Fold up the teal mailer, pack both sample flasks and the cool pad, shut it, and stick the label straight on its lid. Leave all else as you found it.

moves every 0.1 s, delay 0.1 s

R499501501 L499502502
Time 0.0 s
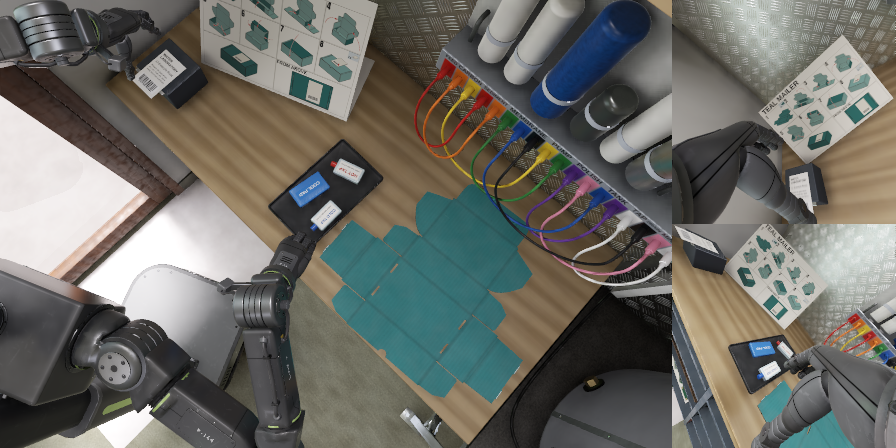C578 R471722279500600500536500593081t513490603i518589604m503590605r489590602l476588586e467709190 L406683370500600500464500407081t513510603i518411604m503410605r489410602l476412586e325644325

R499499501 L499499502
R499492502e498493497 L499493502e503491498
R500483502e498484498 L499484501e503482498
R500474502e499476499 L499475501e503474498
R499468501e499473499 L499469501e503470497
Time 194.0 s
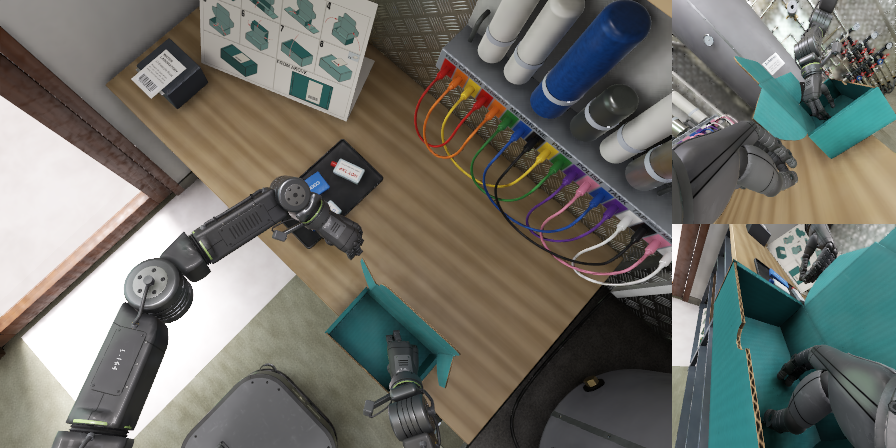C578 R527763232504600504497496600038t512514604i520565606m505565605r492533556l482533550e546708135 L503742287529594481421535551000t513469604i520456606m506458605r492466555l482467550e418696262

L526502494t500496500
L518501483t500498500
L512500476500499500500t501489496i498506498m499506497r500500499l500500499
L503500476t503474486i496514493m498513491r500500498l501500498e479502507
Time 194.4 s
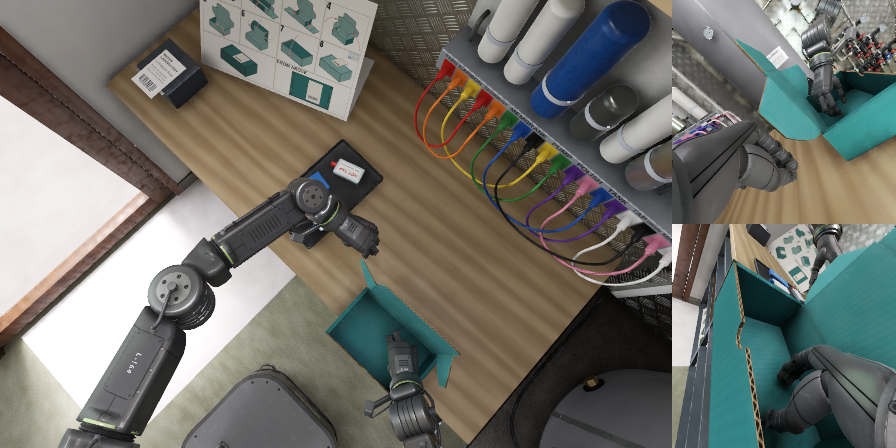C578 R527763232504600505497496600038t513514604i520565606m505565605r492533556l482533550e546708135 L511743286529594482420534550000t513466605i520458606m506458606r492466555l482467550e428696259

L496500479500500500500t504469482i495516492m498515490r500500497
L490500484500502500500t503479489i497512494m499510494l501499498
L487500488500504500500t501489495i499507497m499504498r500500498l501500498
L486500490499506500500t500499499i500502499m499500500r500500498l500500498
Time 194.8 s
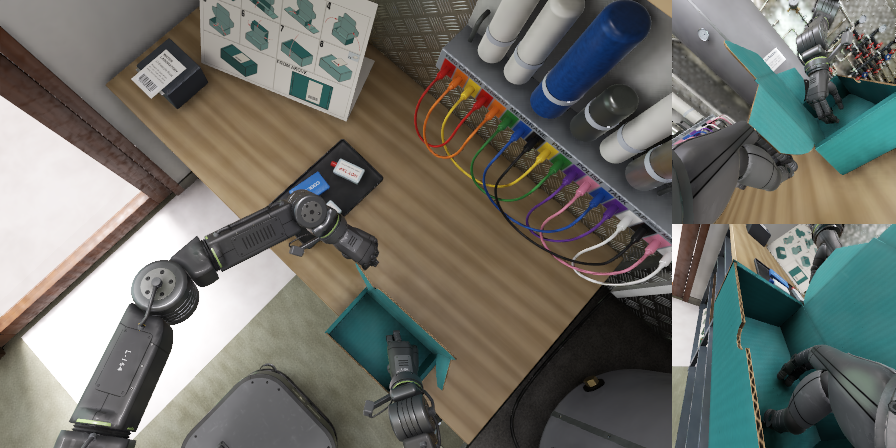C578 R527763232504600505497496600038t513514604i520565606m505565605r492533556l482533550e546709135 L510743280529594482420534550000t513461603i520459605m504461604r492466552l483467547e421697261

L486500490499508500500t500502500i500501500m500499501r500500498l500500498
L485500488500508500500i500501500r500500498
L485500486500508500500r500499499l500499499
L485499483l500499500
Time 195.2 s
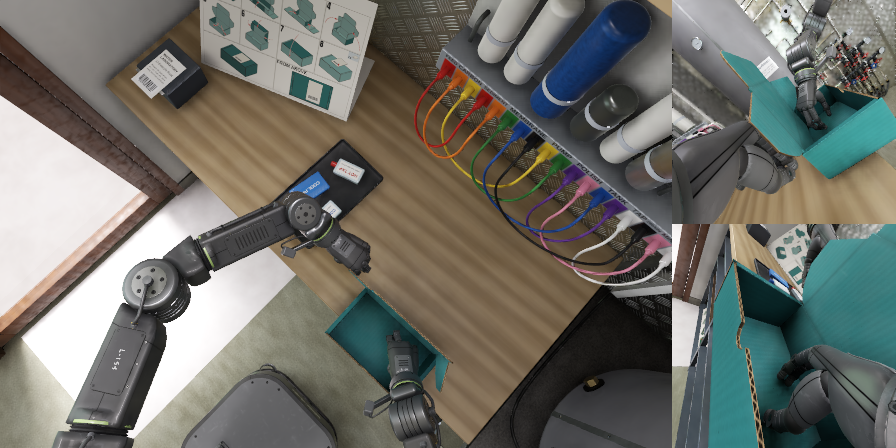C578 R527763232503600505497496600038t513514604i520565606m505565605r492533556l482533550e546709135 L505743276528594480424534556000t513464603i521458606m504459605r492466550l482467545e417697262

L485499479501500499500
L488498476501494498500e463497503
L491497473502488497500r500500501l500500501
Rt502500501 L497496472500485495500t499498500
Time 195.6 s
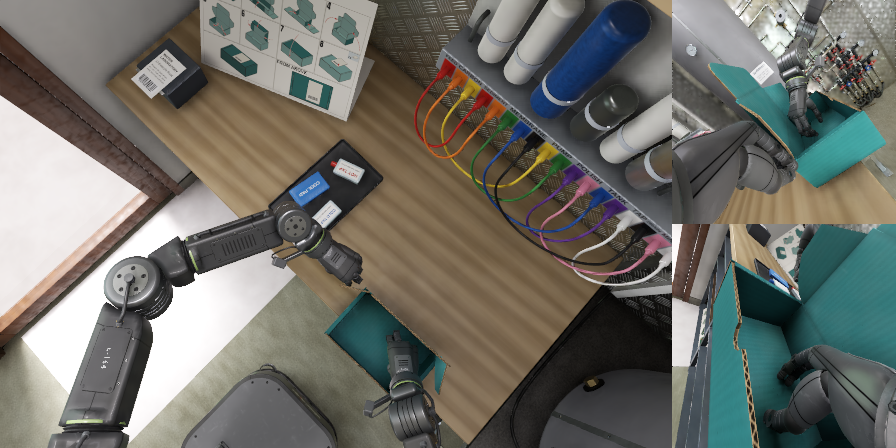C578 R527763232503600504497496600039t513514604i520565606m505565605r492533556l482533550e546709135 L501742270529594481424534556000t513465603i520459605m504459605r492465550l482466545e409697263

L502495472498482491500
L507494475497482488500
L511494479497482487500
Rt503501501 L514494482497484487500t500498499
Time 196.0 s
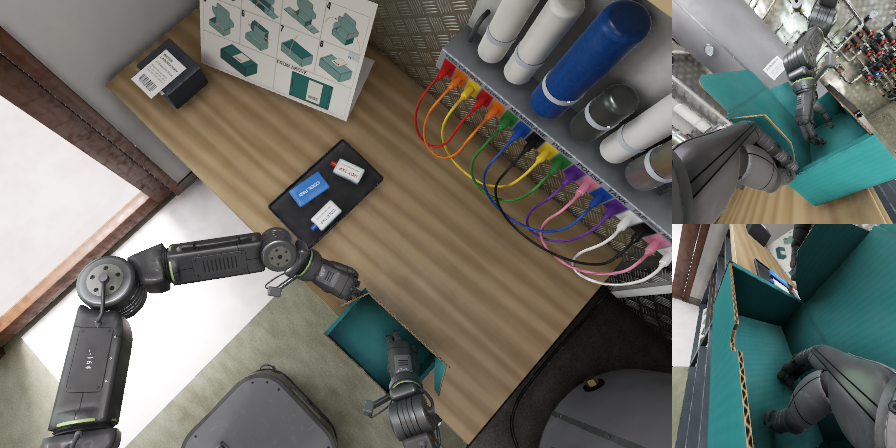C578 R526763232504600505497496600039t512513604i520565605m505565605r492533556l482533550e546709135 L502741263540591487419541541000t512465604i520459605m504460605r492466551l482466546e398697263

Rm501500500 L516494484498486488500
L514495487499489490500
L510497491i499502499
hold
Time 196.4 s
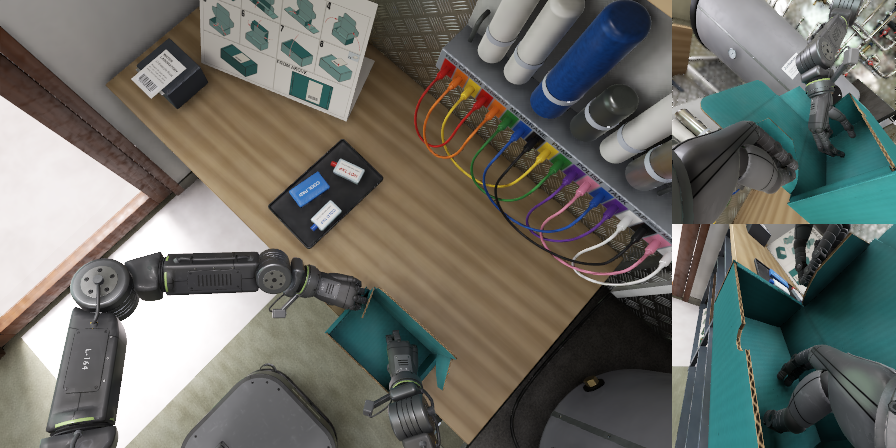C578 R526763232504600504497496600038t512514605i520565606m506565605r492533556l482533550e546709135 L506739258552585491419552527000t513465604i520458605m504461605r492466551l482466546e394699262

L503500498500499499500
Rt504501501
hold
hold
hold
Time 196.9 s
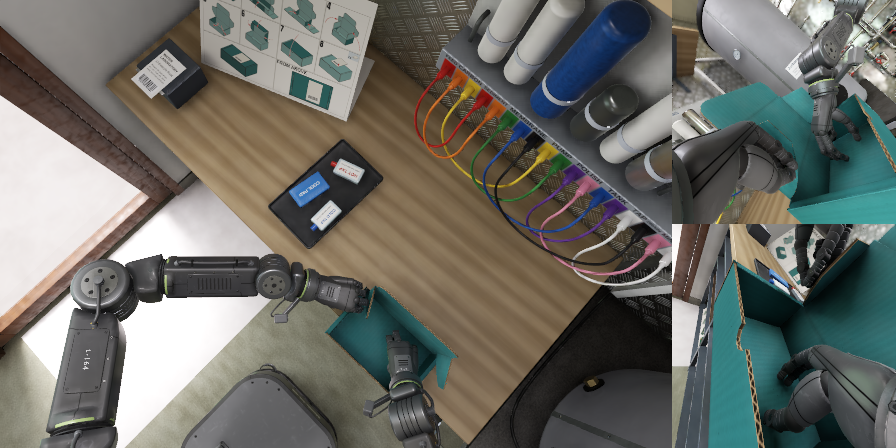C578 R527763232504600504497496600038t512514605i520565606m506565605r492533556l482533550e546709135 L507739258554584492420554525000t513465603i520459605m504460605r492466551l482466546e393699261

L502500500e501509497
Le500519493
Rt504501500 Le499527489
Le500532487
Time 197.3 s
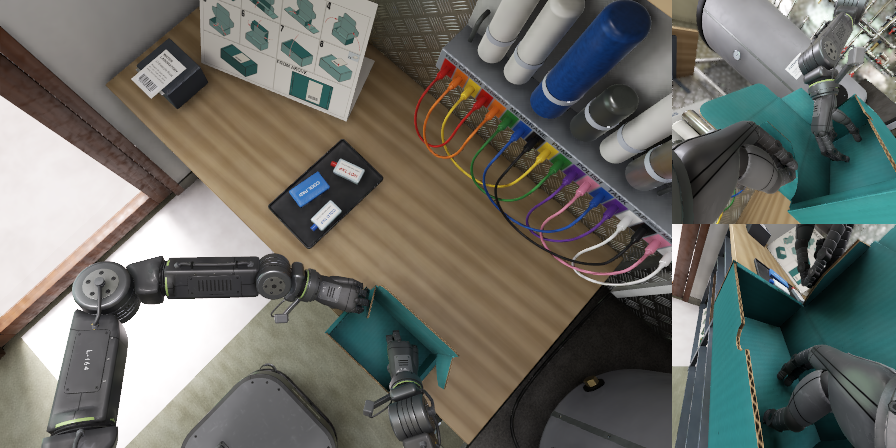C578 R527763232504600504497496600038t512514605i520565606m506565605r492533556l482533550e546709135 L507739258554584492420554526000t513465603i520459605m504460605r492466551l482466546e393701261

Le501535484
Le502535483
hold
Le502517491
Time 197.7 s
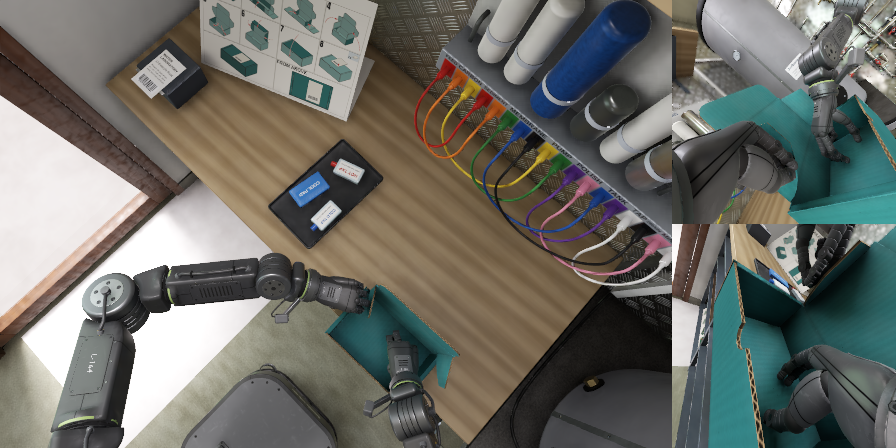C578 R527763232504600504497496600038t513514604i520565606m506565605r492533556l482533550e546709135 L507738257554584492420554526000t513465603i520459605m504460605r492466551l482466546e393711257

hold
Rt504500500
hold
hold
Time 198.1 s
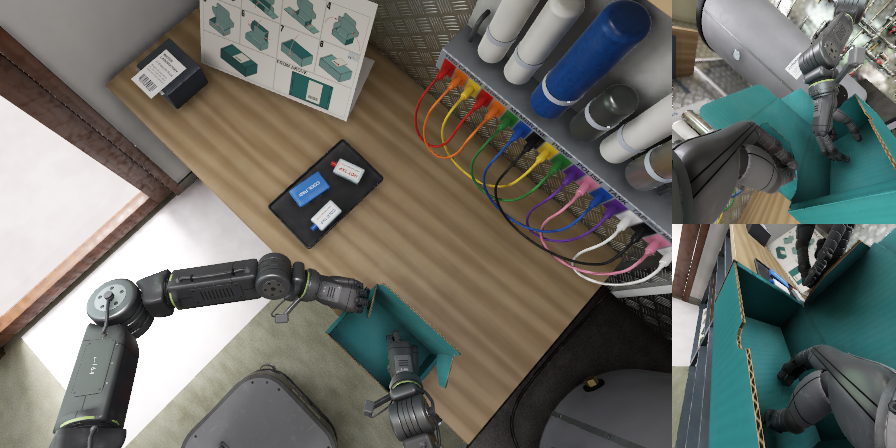C578 R527763232504600504497496600038t513514604i520565606m506565605r492533556l482533550e546709135 L507739258554584492420554526000t513465603i520459605m504460605r492466551l482466546e393715254

hold
L494502505501506505500t499500500i499501500m500499500
Rt504501501 L488503510502511509500t499507500i501494501m500492501r500500502l500500501
L485501513502514512500t499516501i501484501m500482501
L486499514502514511500t499520501i500480500m500479501l500500501
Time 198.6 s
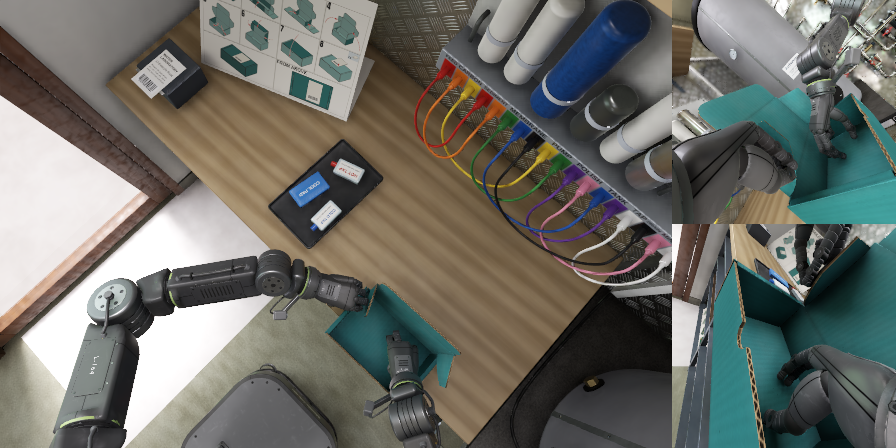C578 R527763232504600505497496600038t513514604i520565606m506565605r492533556l482533550e546709135 L505739259551586491419551530000t512466603i520457606m504458605r492466551l482466546e394715255

Rt504500502 L488497513502514511500m501481499r500500502l500500501
L488495513502513510500t500507500i499491499m501486499l500500501
L481493513502513509500m502490499r500500502l500500501
L472491512501512507500t501501500r500501502l501501502
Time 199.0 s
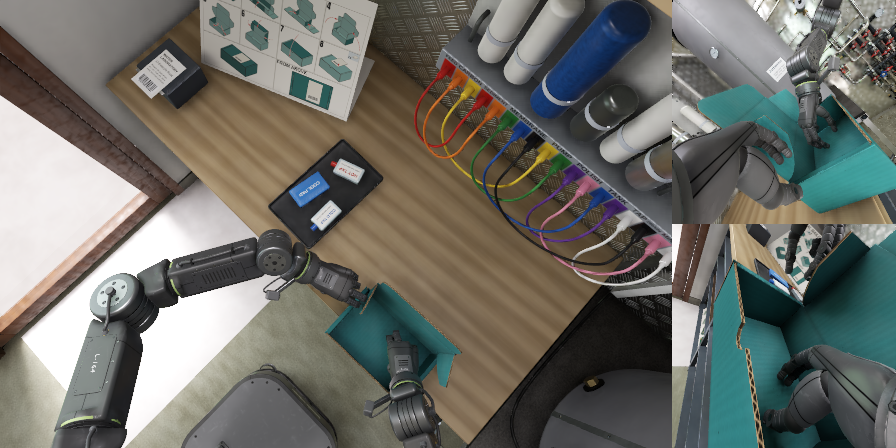C578 R527763232504600505497496600038t513514605i520565606m506565605r492533556l482533550e546709135 L501739263539591486419541543035t511485604i520438606m505436605r492466554l482466548e397711257

L464488507501508505500t501500500l501501502
L462486500499504503500m501500500
Rt503500500 L474481494495496500500m499504501
L491476490491490499500m499505501
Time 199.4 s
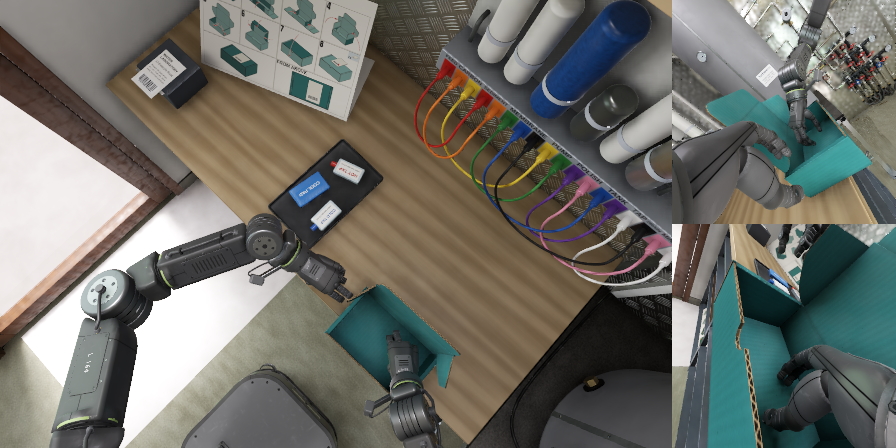C578 R527763232504600504497496600038t513514605i520565606m506565605r492533556l482533550e546709135 L491736266532593484421535551039t512485604i520437606m506431604r492467556l482467550e393708258

L505471488487484497500
L512469487485482497500m500502500e488491501
L514468486484481496500m500501500
L514468486484480496500
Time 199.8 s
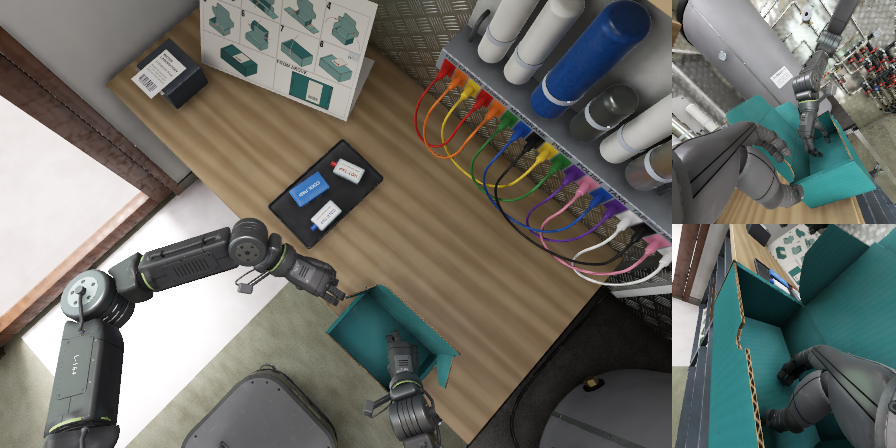C578 R527763232504600504497496600038t513514605i520565606m506565605r492533556l482533550e546709135 L490728262536591478416542536036t512485604i520437606m505436605r492467556l482467550e387706258

L515468486485480496500
L515468487485480496500
L515468486485480496500
L515468486484480496500
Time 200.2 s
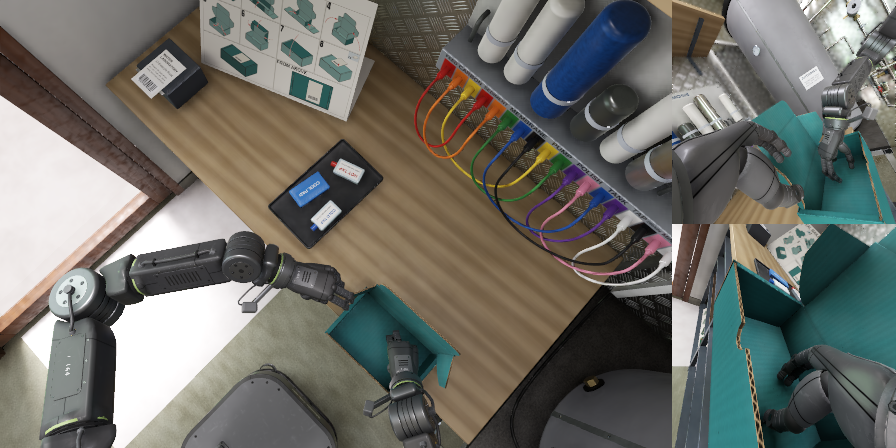C578 R527763232504600504497496600038t513514605i520565606m506565605r492533556l482533550e546709135 L494718258544585473413548510036t512485604i520437606m505436605r492467556l482467550e384702259

L515467486484480496500
L515467486484481496500
L520465488484481496500
L528464493485482496500
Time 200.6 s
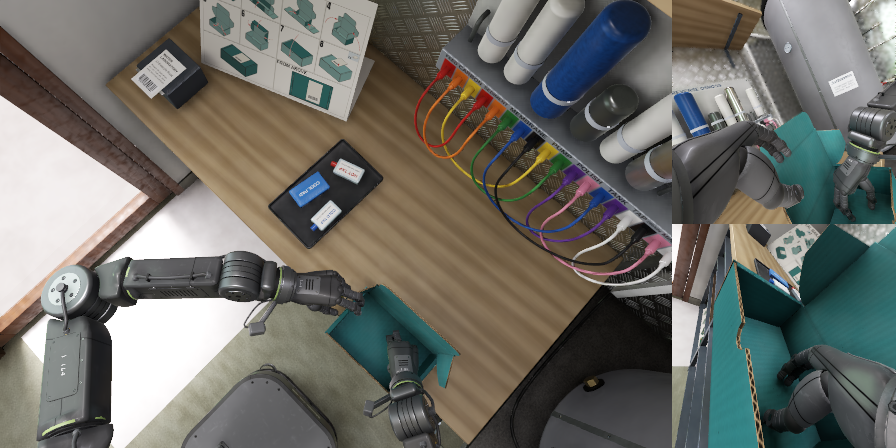C578 R527763232504600504497496600038t513514605i520565606m506565605r492533556l482533550e546709135 L499708254553579470415551484036t512485604i520437606m505436605r492467556l482467550e383698260

L540467503489487496500
L550472513493492497500
L550486518
Rt503500500 L543501518
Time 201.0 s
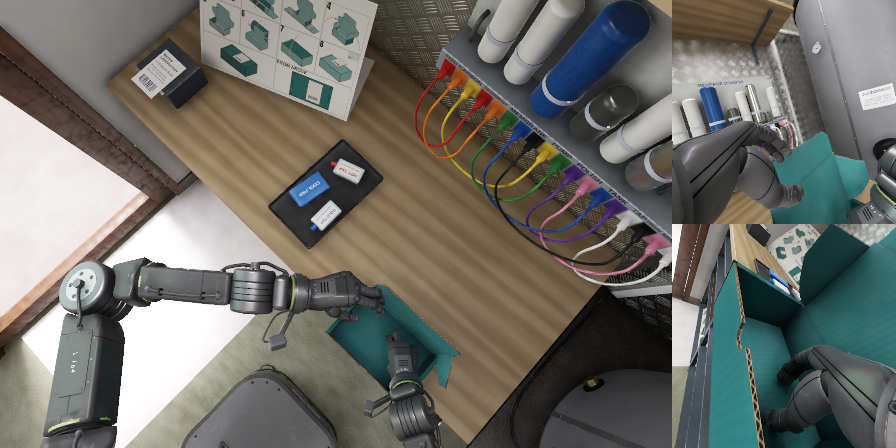C578 R527763232504600505497496600038t513514605i520565606m506565605r492533556l482533550e546709135 L509697253561573469421551465036t512485604i520437606m505436605r492467556l482467550e393699262

L529516513
L517525508500499500500
L507522504
hold
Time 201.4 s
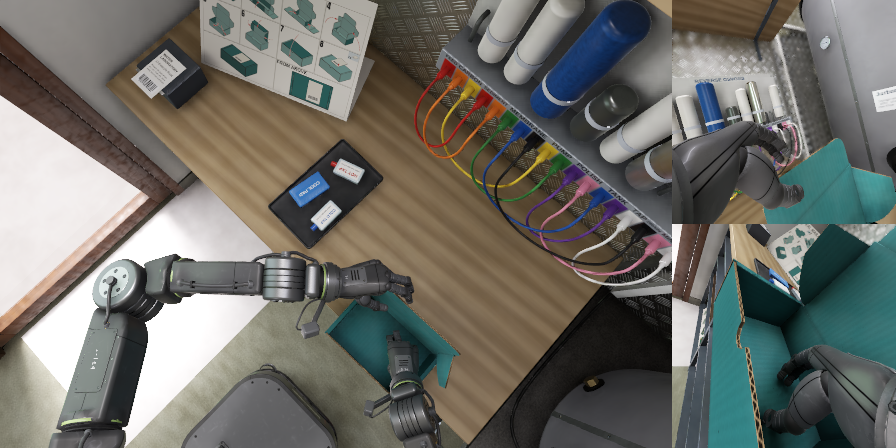C578 R527763232504600504497496600038t513514604i520565606m506565605r492533556l482533550e546709135 L520699258562572468422551463036t512485604i520437606m505436605r492467556l482467550e404701262

L501507501
hold
Rt503501501
hold
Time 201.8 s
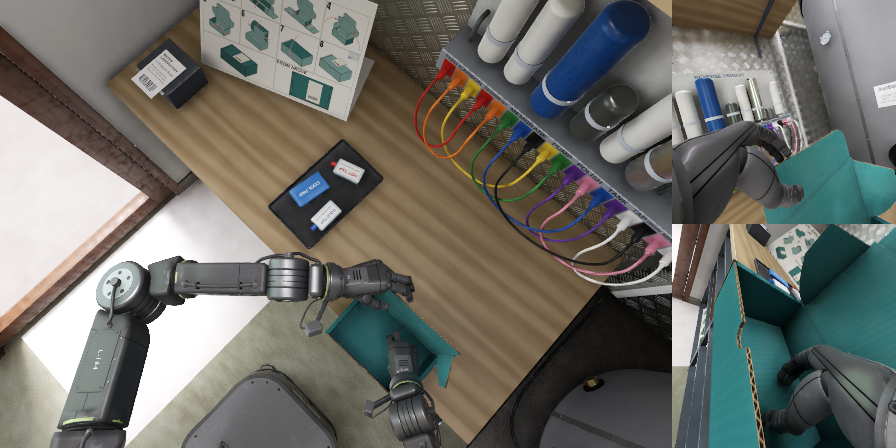C578 R527763232504600505497496600038t513514604i520565606m506565605r492533556l482533550e546709135 L521703258562572469422551463036t512485604i520437606m505436605r492467556l482467550e404703261

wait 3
Rt503501501
L500500501
hold
hold
Rt503501501 L500501500
hold
hold
L500500500t500495500i500506500m500505500
hold
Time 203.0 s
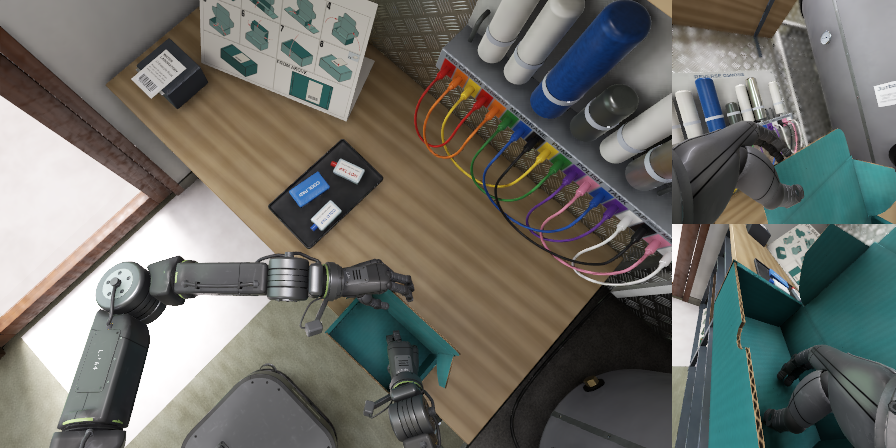C578 R527763232504600505497496600038t513514604i520565606m506565605r492533556l482533550e546709135 L521703259562572469422551463036t512485604i520437606m505436605r492467556l482467550e404703261

Lt500495500i500507500m500505500
Lt500496500i500507500m500505500
Lt500496500i500507500m500505500
Lt500496500i500507499m500505500
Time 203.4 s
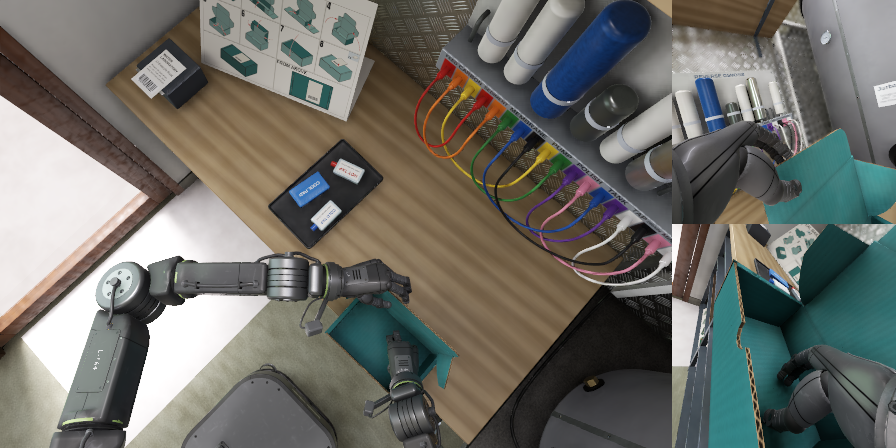C578 R527763232504600505497496600038t513514604i520565606m506565605r492533556l482533550e546709135 L521703259562572469422551463022t512479605i520446606m505443605r492467556l482467550e404703261

Lt500496500i500507499m500505500
Lt500496500i500506500m500505500
Lt500495500i500505500m500505500
Rt502501501 Lt500495500i500502500m500505500
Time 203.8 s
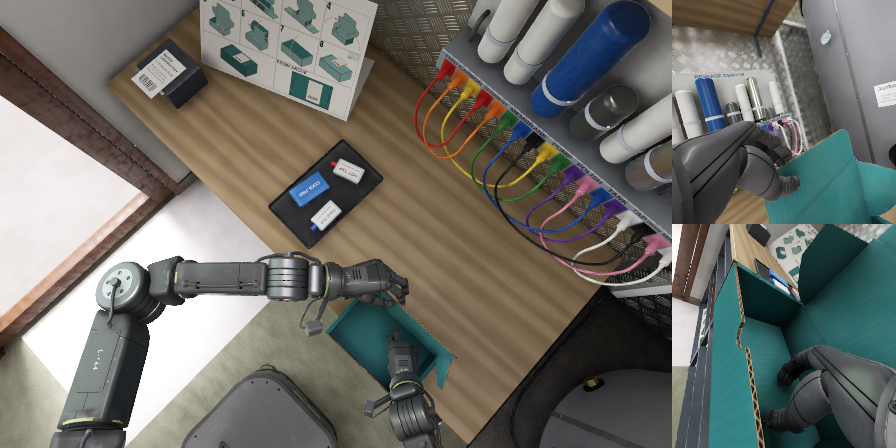C578 R527763232504600505497496600038t513514604i520565606m506565605r492533556l482533550e546709135 L521703259562572469422551463011t513475605i520453606m505450605r492467556l482467550e404703261

Lt500500499i500500499m500506500
Lt500500499m500506499
Lt501490497i499507498m500503498r500500499
Lt503472489i497515495m499509494r500500498l500500498
